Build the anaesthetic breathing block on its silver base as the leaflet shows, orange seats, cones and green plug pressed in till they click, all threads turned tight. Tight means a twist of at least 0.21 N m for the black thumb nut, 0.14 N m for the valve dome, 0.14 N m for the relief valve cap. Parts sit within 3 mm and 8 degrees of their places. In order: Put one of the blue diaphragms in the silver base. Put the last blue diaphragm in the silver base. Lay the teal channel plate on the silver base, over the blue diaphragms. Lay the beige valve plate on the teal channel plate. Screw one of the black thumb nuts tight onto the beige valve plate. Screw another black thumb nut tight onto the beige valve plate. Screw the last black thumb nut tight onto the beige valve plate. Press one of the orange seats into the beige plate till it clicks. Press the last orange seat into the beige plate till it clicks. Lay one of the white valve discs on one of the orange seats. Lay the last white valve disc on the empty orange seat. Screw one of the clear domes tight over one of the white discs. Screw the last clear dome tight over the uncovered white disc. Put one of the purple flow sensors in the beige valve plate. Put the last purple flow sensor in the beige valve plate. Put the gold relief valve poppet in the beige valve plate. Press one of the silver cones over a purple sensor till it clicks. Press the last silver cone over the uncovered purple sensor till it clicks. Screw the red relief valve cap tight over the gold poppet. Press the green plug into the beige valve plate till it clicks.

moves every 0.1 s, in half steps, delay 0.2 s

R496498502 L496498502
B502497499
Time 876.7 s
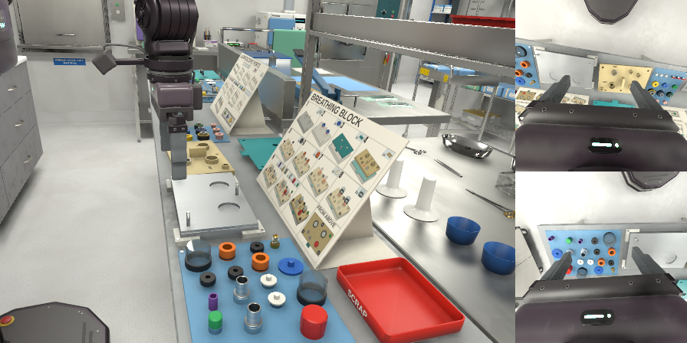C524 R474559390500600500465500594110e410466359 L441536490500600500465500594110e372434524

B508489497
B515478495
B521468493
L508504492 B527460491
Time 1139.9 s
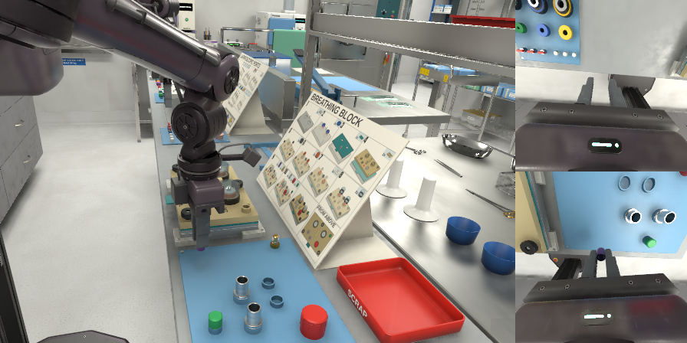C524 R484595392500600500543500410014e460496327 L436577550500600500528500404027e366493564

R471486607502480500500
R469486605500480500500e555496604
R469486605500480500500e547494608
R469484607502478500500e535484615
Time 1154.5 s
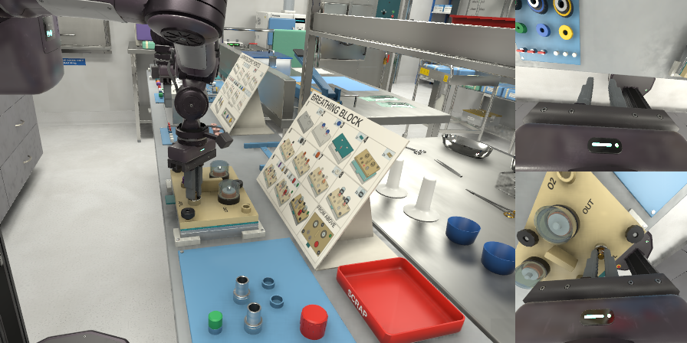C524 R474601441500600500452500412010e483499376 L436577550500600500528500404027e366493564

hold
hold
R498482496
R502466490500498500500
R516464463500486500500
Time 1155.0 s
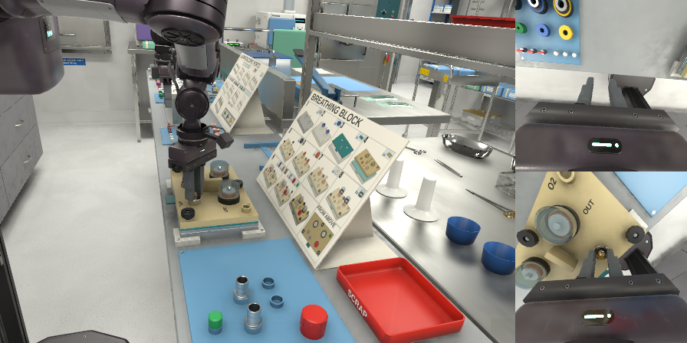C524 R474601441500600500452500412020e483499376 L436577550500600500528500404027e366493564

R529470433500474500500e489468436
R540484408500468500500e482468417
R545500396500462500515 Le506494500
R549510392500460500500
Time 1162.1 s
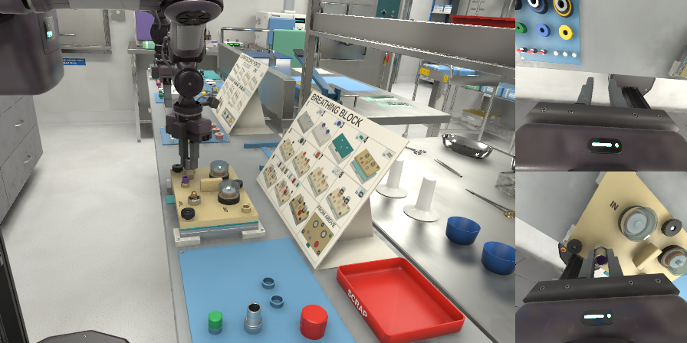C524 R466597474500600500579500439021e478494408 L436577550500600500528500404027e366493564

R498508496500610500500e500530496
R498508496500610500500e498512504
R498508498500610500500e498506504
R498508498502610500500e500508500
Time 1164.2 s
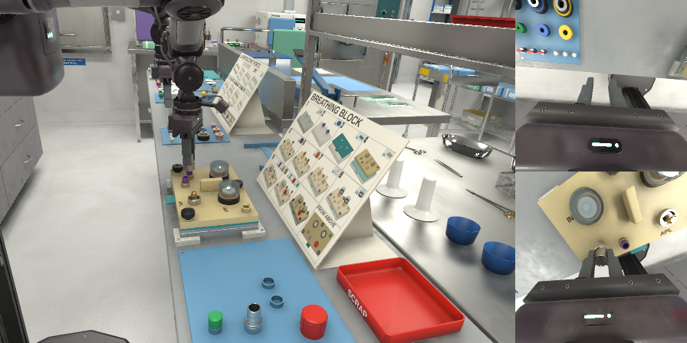C524 R466594473500600500490500401021e478491408 L436577550500600500528500404027e366493564

R500488498502410500500
R500488498502414500500
R498490496500422500500e487464515
R498492498500444500500e489474515
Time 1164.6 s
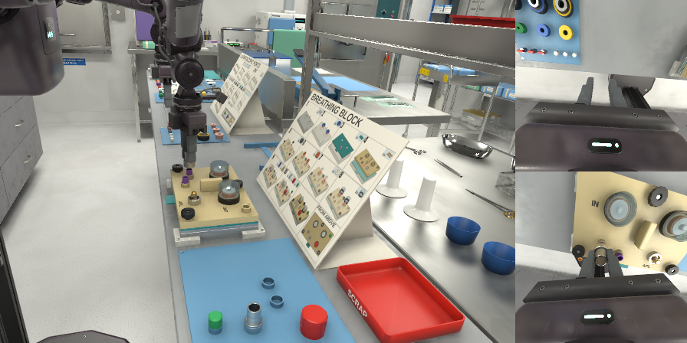C524 R466591474500600500563500423021e477484410 L436577550500600500528500404027e366493564

R498494498500466500500
R500498496500484500500
hold
hold
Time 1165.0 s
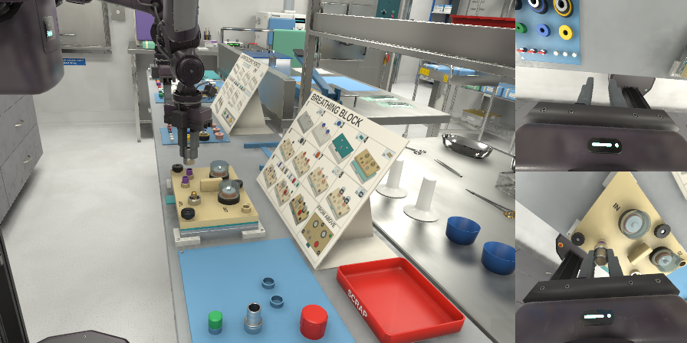C524 R466590474500600500591500458021e475479412 L436577550500600500528500404027e366493564

R498498498500500500500
R498500498
R498510498
R500522498
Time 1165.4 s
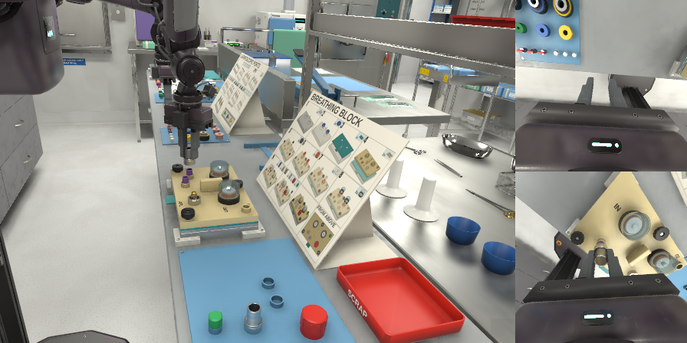C524 R466590473500600500592500460021e475478412 L436577550500600500528500404027e366493564

R500528498
R498528496
R498518496
R498508498502508500500
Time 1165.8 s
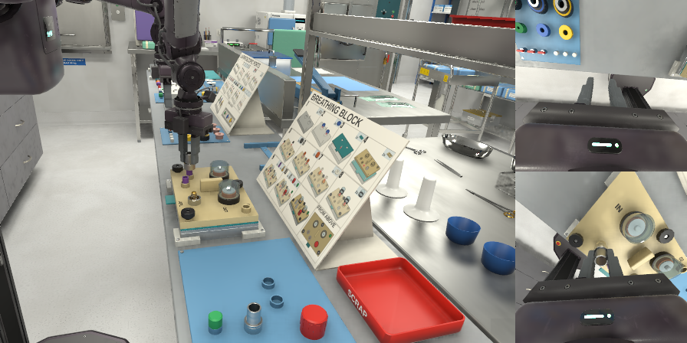C524 R466594474500600500592500460021e475481413 L436577550500600500528500404027e366493564

R498502498500546500500
R498502496500586500500
R498504496500604500500
R500504496500608500500e508536490
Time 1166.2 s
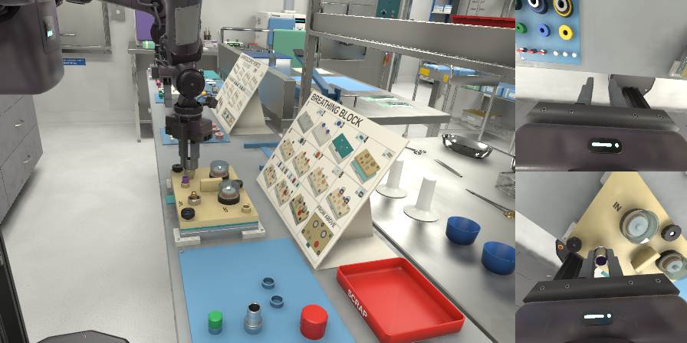C524 R466597474500600500584500446021e476485413 L436577550500600500528500404027e366493564

R498504496500610500500
R498506496500610500500
R498506496500608498500
R498506496500610500500
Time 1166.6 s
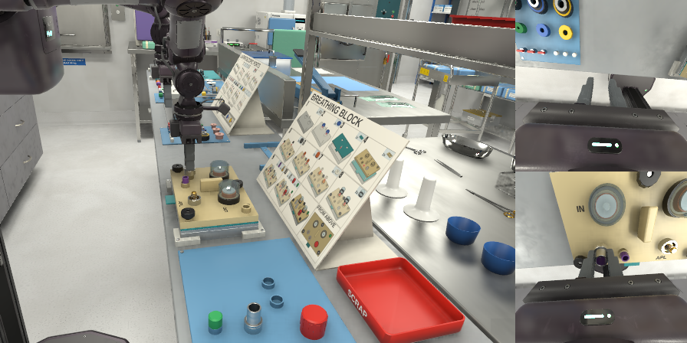C524 R466597473500600500518500402021e478492409 L436577550500600500528500404027e366493564

R498508496500610500500e500536498
R500508496498602500500e498530500
R500508496498562500500
hold
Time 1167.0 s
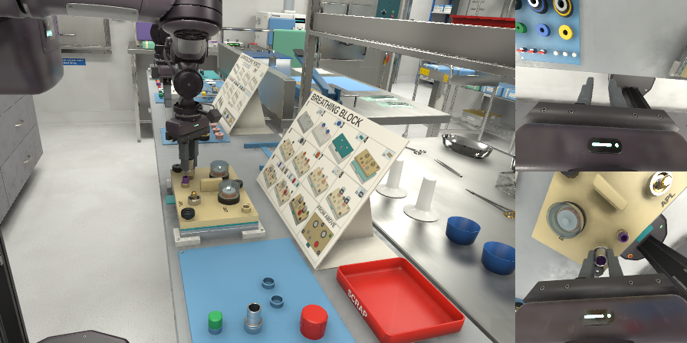C524 R466597473500600500439500421021e479500406 L436577550500600500528500404027e366493564

R500508494500504498500
hold
hold
R500500494500496500500
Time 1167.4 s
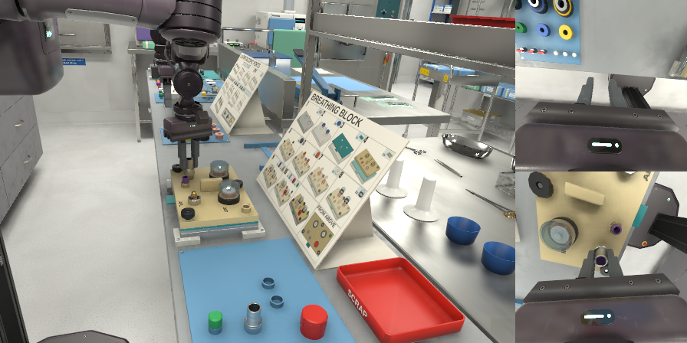C524 R466597474500600500419500441021e479503406 L436577550500600500528500404027e366493564

R500492494500488500500e500476506
R498488498500466500500e499460518
R496488498500444500500e497464514
R496488498500426500500
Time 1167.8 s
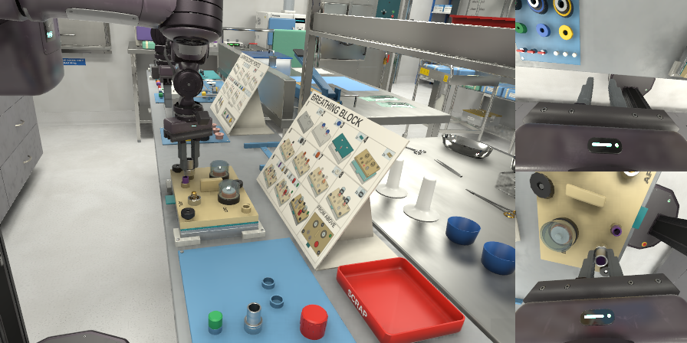C524 R466597473500600500420500439021e479500405 L436577550500600500528500404027e366493564

R500490496500414500500
R500488498500412500500
R500488498500410500500
R500488498500410500500
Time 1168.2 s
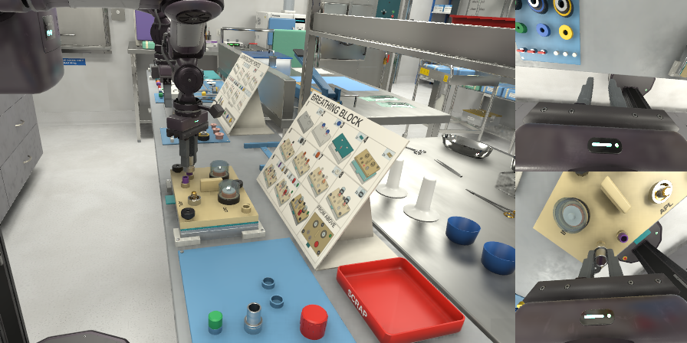C524 R466594473500600500465500406021e478493408 L436577550500600500528500404027e366492564

R498488498502410500500
R498488498502410500500
R498488498500410500500
R500490498500414500500
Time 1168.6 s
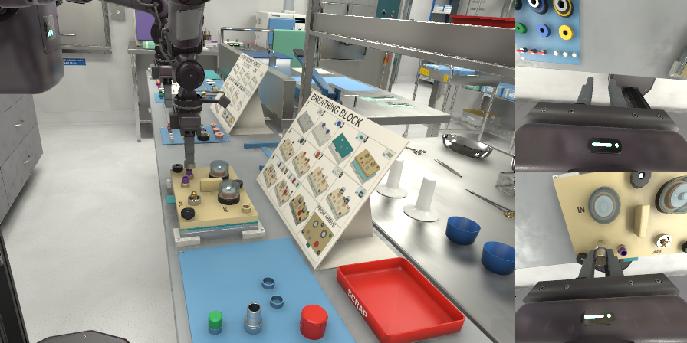C524 R466592473500600500533500406021e477486409 L436577550500600500528500404027e366492564

R500490498500422500500
R498492498500444500500
R498496498502466500500
R498498496500484500500
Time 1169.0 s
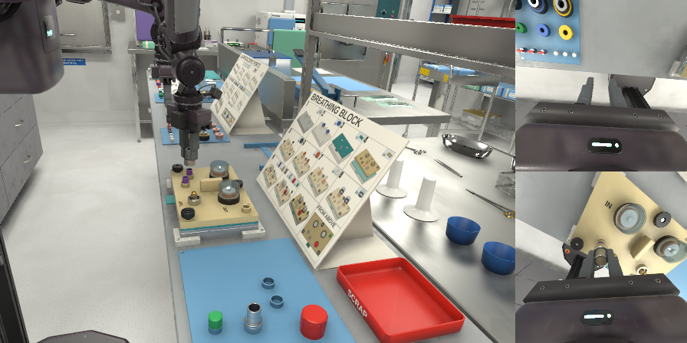C524 R466590474500600500584500445021e475480411 L436577550500600500528500404027e366492564

hold
hold
R500510498502500500500
R498524496
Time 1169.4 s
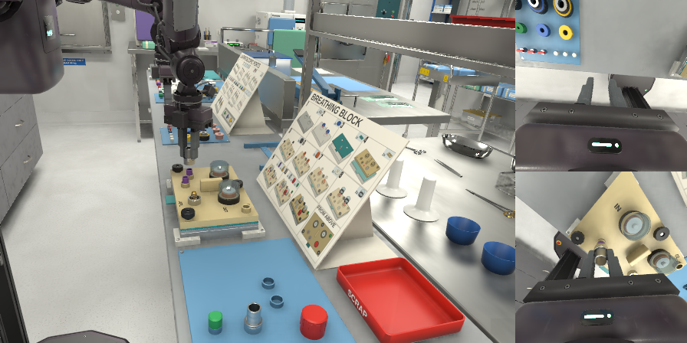C524 R466590473500600500592500460021e474478412 L436577550500600500528500404027e366492564

R498530496
R500528496
R498516498
R496508498500508500500
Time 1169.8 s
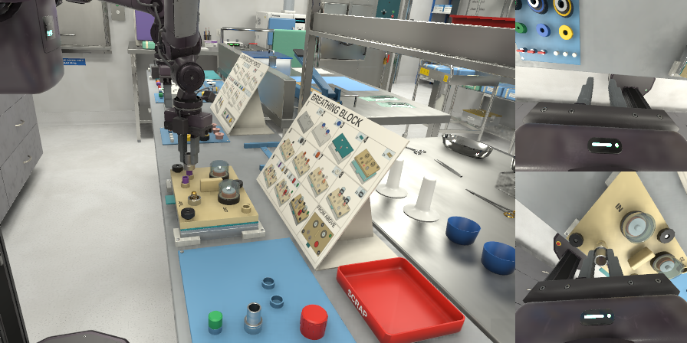C524 R466594473500600500592500460021e475481413 L436577550500600500528500404027e366492564

R498504496500546500500
R498502496500586500500
R500502496500604500500e509534488
R500502496500608500500
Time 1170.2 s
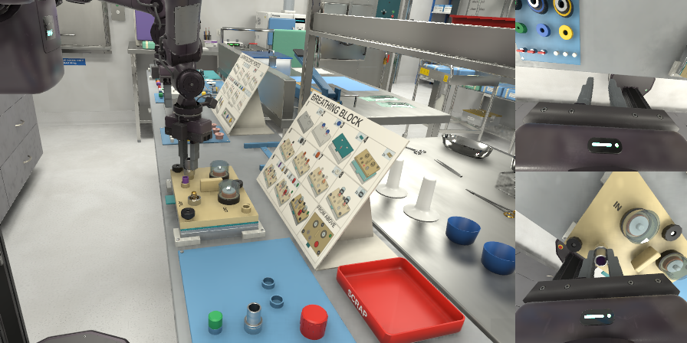C524 R466597473500600500584500446021e476484413 L436577550500600500528500404027e366492564

R498500498500608500500
R498500498500608498500
R498500498500608498500e504534496
R498500498500608500500
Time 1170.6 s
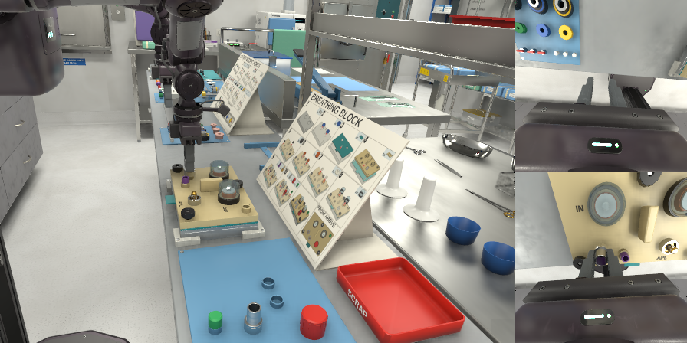C524 R466598473500600500518500402021e478493409 L436577550500600500528500404027e366493564

R498500498500608500500
R498500496500600500500
R498500496500562500500
Re498500504
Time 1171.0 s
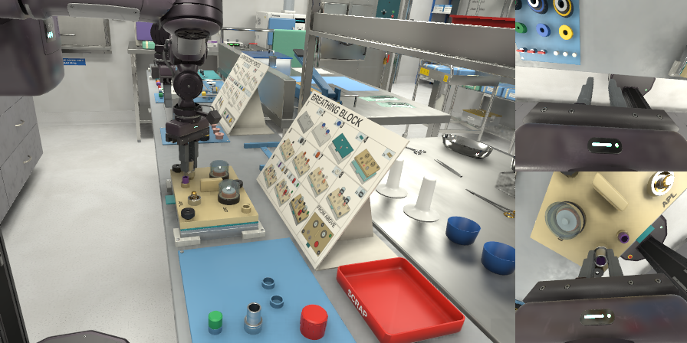C524 R466598473500600500439500421021e479500407 L436577550500600500528500404027e366493564

R498498496500502500500
hold
R498500496
R498504498
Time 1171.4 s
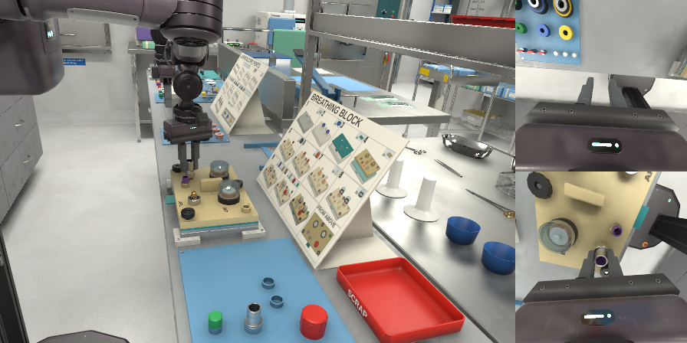C524 R466598473500600500420500440021e479502406 L436577550500600500528500404027e366493564

R498510498
R498514498
R498516496
R498520496
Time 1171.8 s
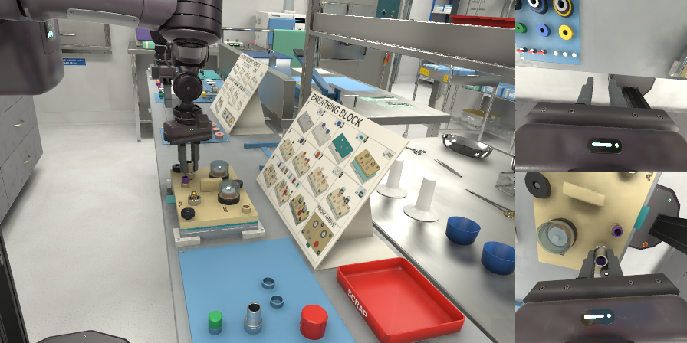C524 R466599473500600500420500440021e479503406 L436577550500600500528500404027e366493564

R498526496
R498526494
hold
hold
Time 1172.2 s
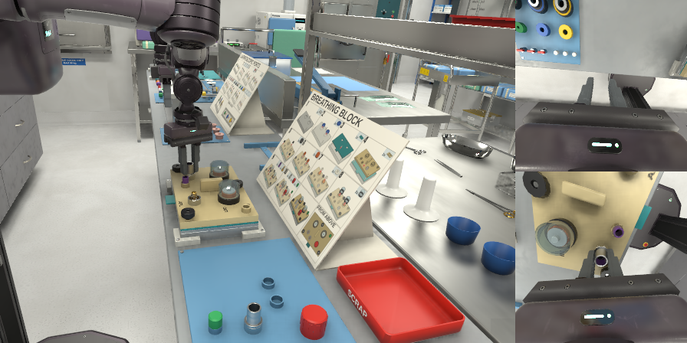C524 R466600473500600500420500440021e478503407 L436577550501600500528500404027e366493564

R498516494
R498508496
R498498496
R498490498
hold
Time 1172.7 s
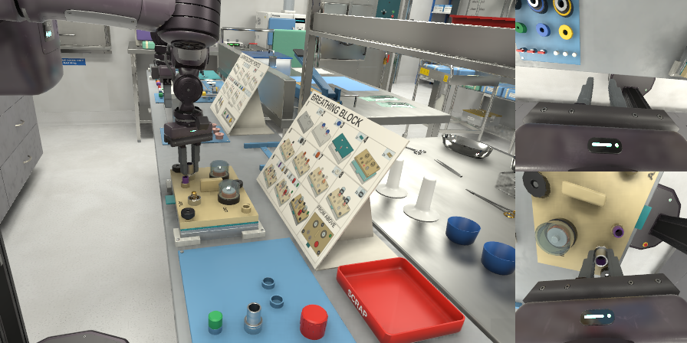C524 R466600473500600500420500440021e478504406 L436577550500600500528500404027e366493564

R498488498
hold
hold
R498490498500502500510
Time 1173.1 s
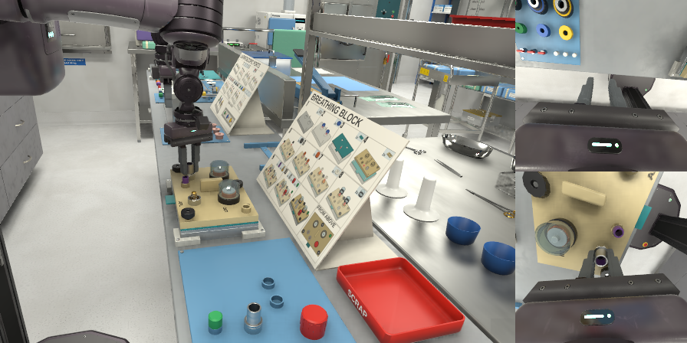C524 R466600473500600500420500440021e479504406 L436577550500600500528500404027e366493564

R498490498500502500509
R498490498500500500500
hold
hold
hold
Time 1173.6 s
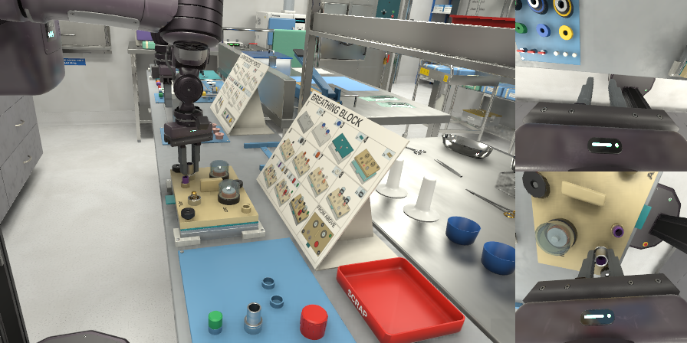C524 R466599474500600500419500441029e479503406 L436577550500600500528500404027e366493564

hold
hold
hold
hold
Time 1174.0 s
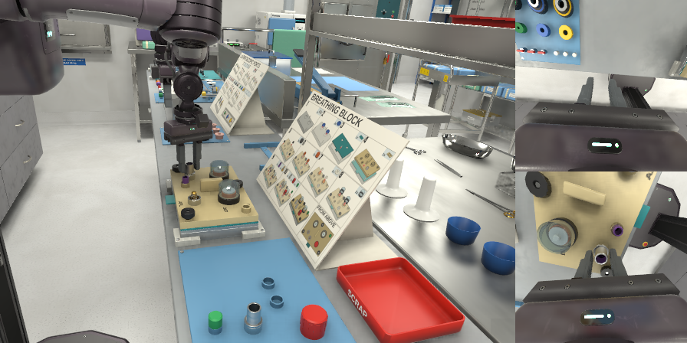C524 R466599474500600500420500441030e479503406 L436577550500600500528500404027e366493564

R498482496
R500460494e502460502
R507438480500496500500e506424490 Le504500502
R514430459500490500500e509418468
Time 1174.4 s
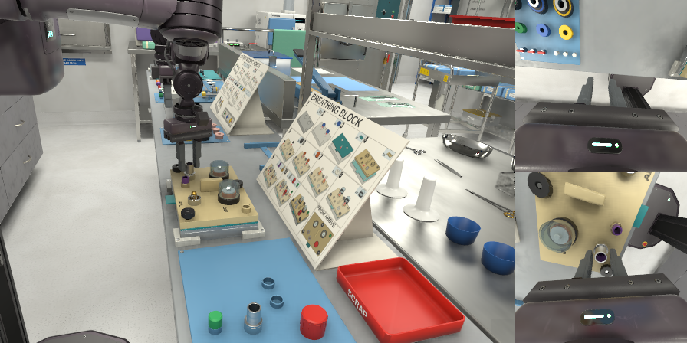C524 R466596474500600500420500441030e479502406 L436577550500600500528500404027e366493564

R525458425500480500500e513448435
R536494398500472500500e516476409
R543512386500470500500e512492401
R543514388500472500506e504490404
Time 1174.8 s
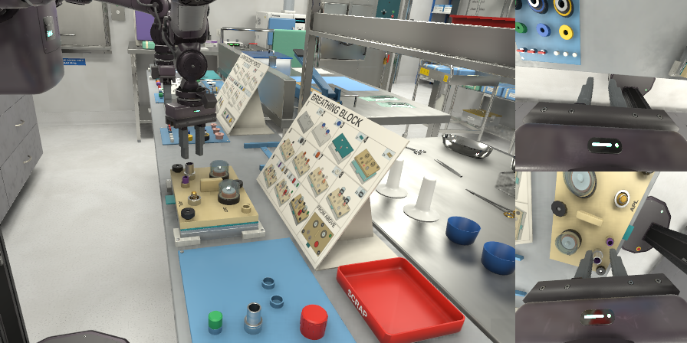C524 R470586462500600500427500432030e481487397 L436577550500600500528500404027e366493564

R541514390500472500500e496488406
R541512390500470500500
R539512390500470500500
R541514388498470500500
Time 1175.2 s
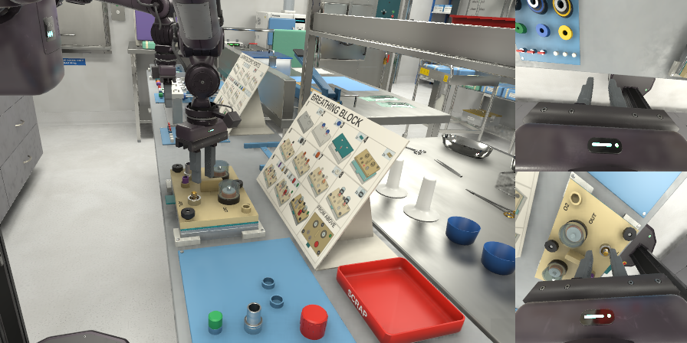C524 R481589437500600500444500417030e482485374 L436577550500600500528500404027e366493564

R541512388500470500500
R543512388500470500500e462524404
R543514388500470500500e458536412
R541514388498470500500e457534424
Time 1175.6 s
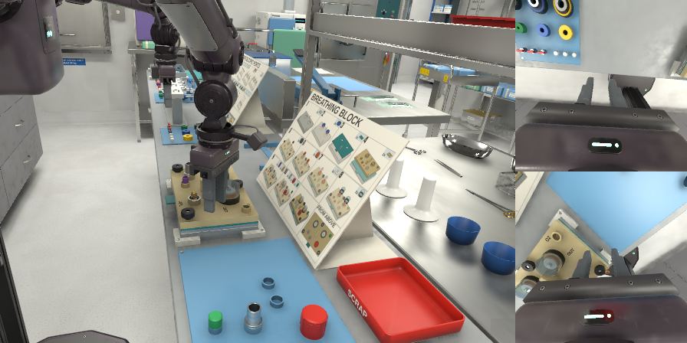C524 R490592413500600500465500406036e476484353 L436577550500600500528500404027e366493564

R541512388498470498500e455522434
R541514390500470498500e455522444
R541514390500470500500e460518454
R539512392500470500500
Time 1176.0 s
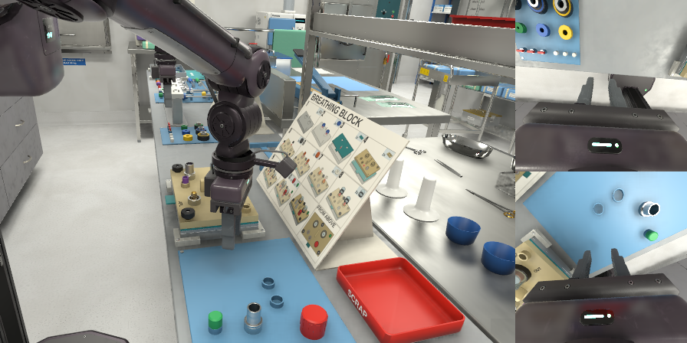C524 R500595388500600500487500401036e466491334 L436577550500600500528500404027e366494564

R536514404500474500500
R527516425500480500500
R514518459500488498500
R503520488
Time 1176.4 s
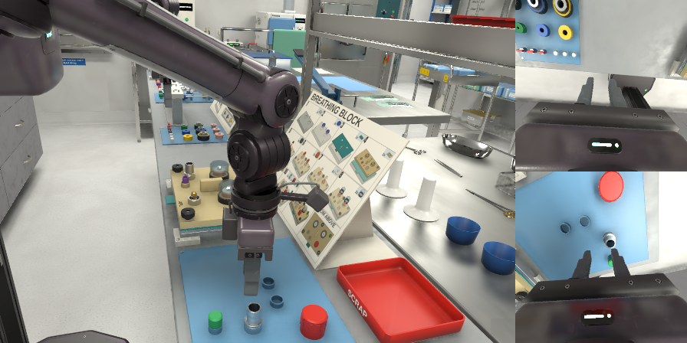C524 R508599365499600500507501400036e458494325 L436577549500600500528500404027e366493564

R500512500
R498502502498500500500
hold
hold
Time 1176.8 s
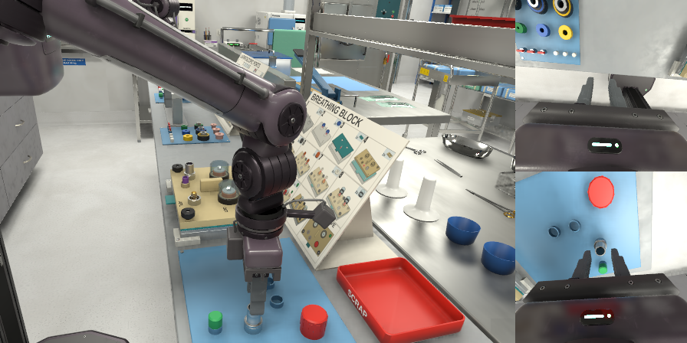C524 R510602362500600500511500401036e457495325 L436577550500600500528500404027e366493564

hold
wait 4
R498508500
R498520502
R498532500
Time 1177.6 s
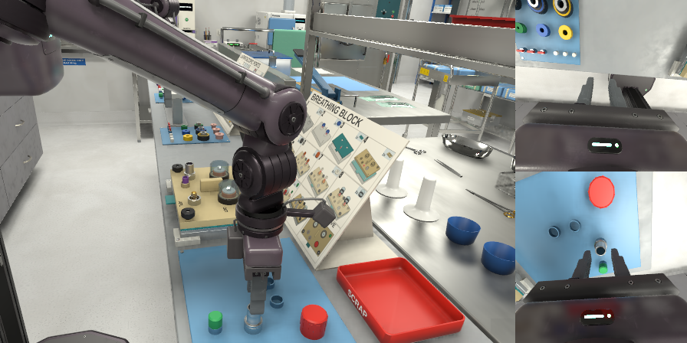C524 R510602362500600500511500401036e458495325 L436577550500600500528500404027e366493564

R498538498
R498530500
R498518500e504516506
R498508500
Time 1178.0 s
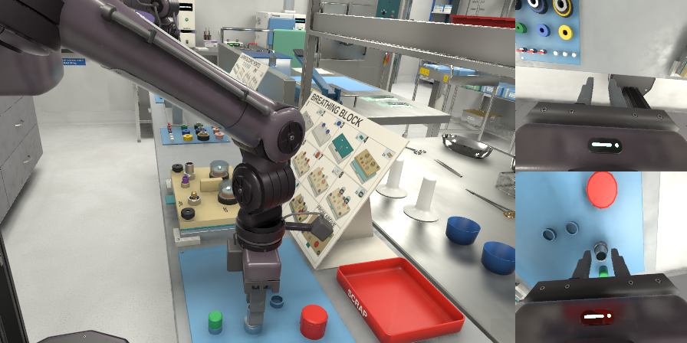C524 R510609363500600500511500401036e460497327 L436577550500600500528500404027e366493564

hold
hold
R498498500500500500464
hold
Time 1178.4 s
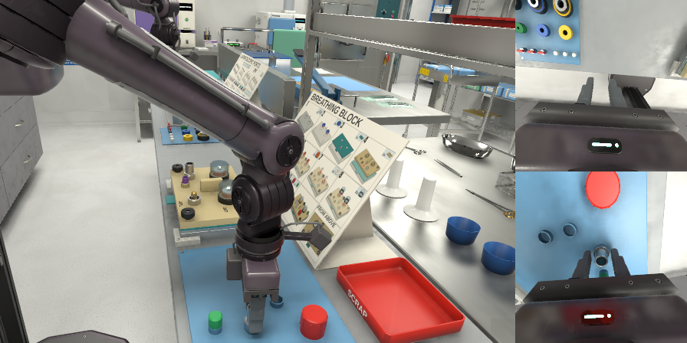C524 R510612363500600500511500401036e460499327 L436577550500600500528500404027e366493564

hold
hold
hold
hold
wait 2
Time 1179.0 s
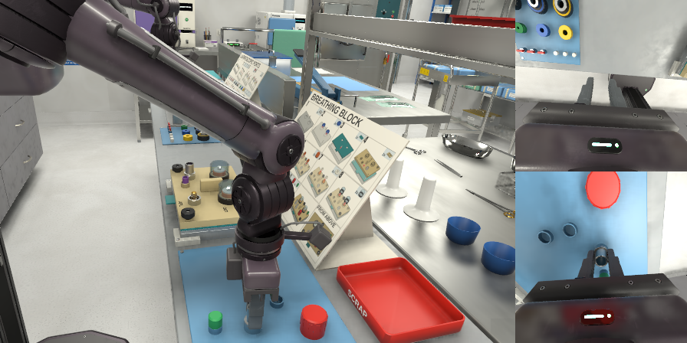C524 R510611363500600500511500401021e460499328 L436577550500600500528500404027e366493564

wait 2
R498482498
R496462504500498500500
R485446529500490500500
R471440557500482500500
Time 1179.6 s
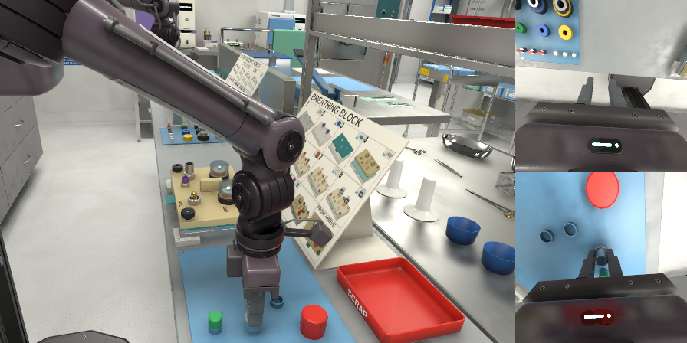C524 R510609363500600500511500401021e459499327 L436577550500600500528500404027e366493564

R460452582500476500500
R454470600500470500500
R453480608500468500500e542488544
R451480608500468502500e546484550
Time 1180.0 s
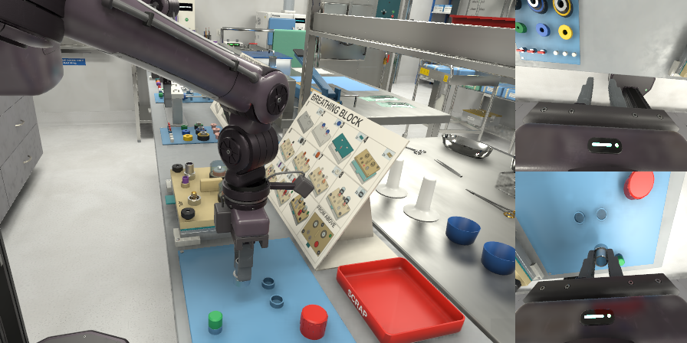C524 R503598377500600500526500404021e459495326 L436577549500600500528500404027e366493564

R451480606500466500500
R449480606500466500500
R449478606502468500500
R449480606502468502500
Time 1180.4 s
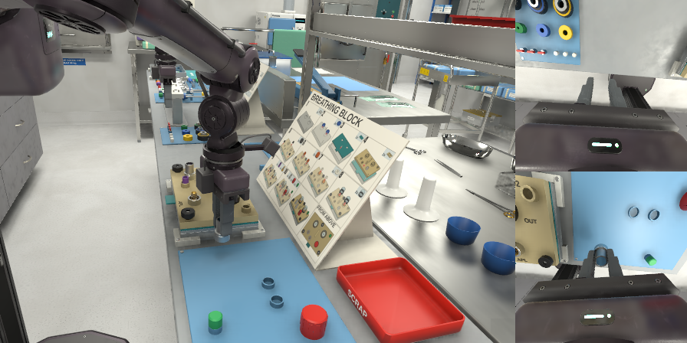C524 R493594402501600499550499414021e468493337 L436577550500600500528500404027e366493564

R449480604500468502500e542490594
R451480606500468500500e537488604
R451478606502466500500e527490607
R451478604502468500500
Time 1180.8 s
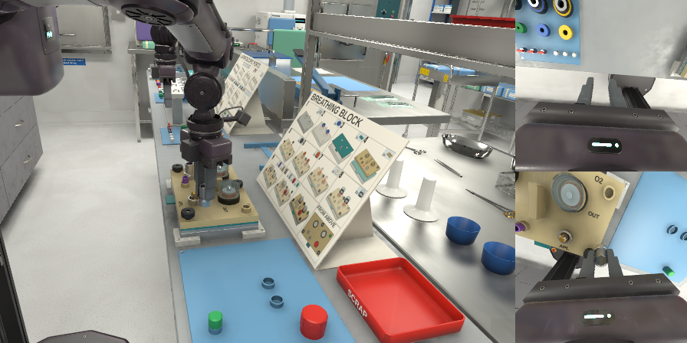C524 R482590426500600500570500429021e478492355 L436577550500600500528500404027e366493564

R451478604500468500500e509476618
R452482602500468500500e499470620
R460494584502474500500e494488592
R469508561502480500500
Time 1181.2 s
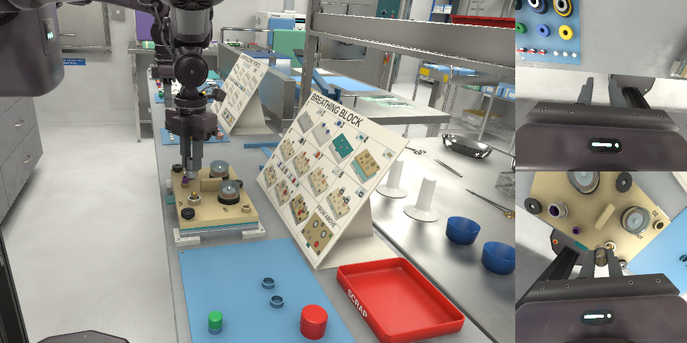C524 R471585450500600499586500449021e483488380 L436577550500600500528500404027e366494564

R483518531
R496520506502496500500
R500512496
hold
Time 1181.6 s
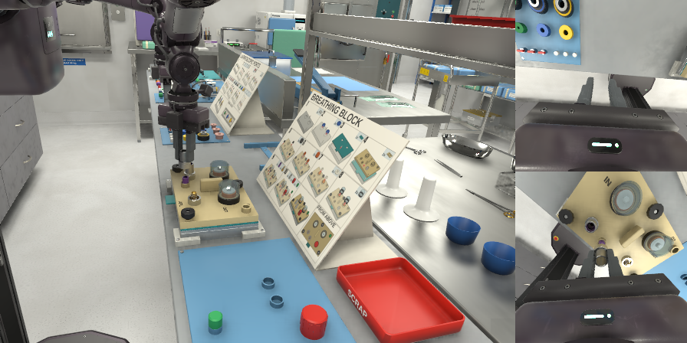C524 R465588462500600500592500460021e481488396 L436577550500600500528500404027e366493564

hold
hold
R498514500
R498528498
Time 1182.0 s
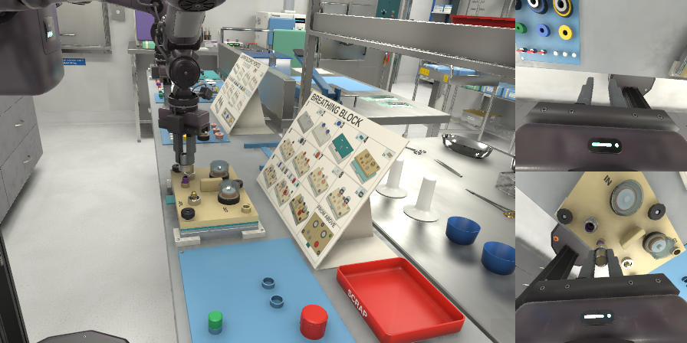C524 R465589462500600500592500460021e481489396 L436577550500600500528500404027e366493564

R500534496
R500530496
R498518498
R498508498500508500500
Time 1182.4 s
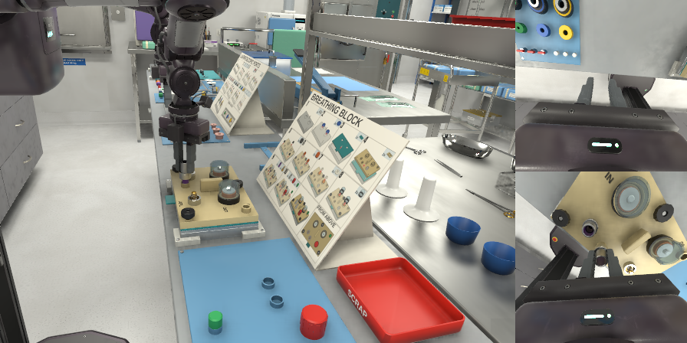C524 R466595462500600500592500460021e481492397 L436577550500600500528500404027e366493564

R498504496500548500500
R498504496500588500500
R500504494500606500500
R500506494500610500500e500528496
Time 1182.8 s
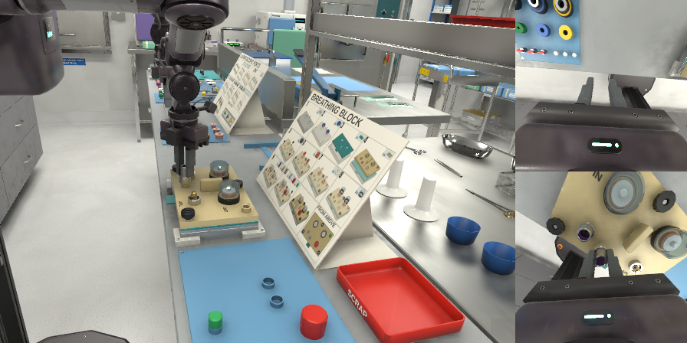C524 R465597462500600500584500446021e481495397 L436577550500600500528500404027e366493564

R498506496500608500500
R498508494500608500500e498514504
R498508494500610500500e500502500
R496508494500610500500e500500502
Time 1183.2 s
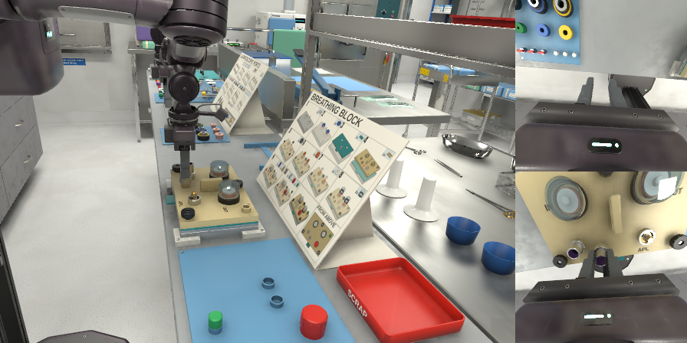C524 R466597462500600500519500402021e482501395 L436577550500600500528500404027e366493564

R496510496500610500500e498510504
R496510496500602502500e498506506
R496510496500564502500e500498502
R496510496500522500500
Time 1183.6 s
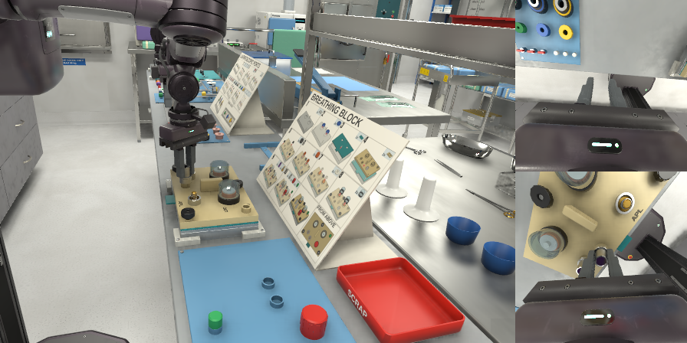C524 R466597461501600500432500427021e482501395 L436577550500600500528500404027e366493564

R496510496500504500500
hold
R496508496
R496502496500496500500
R496494496500488500500
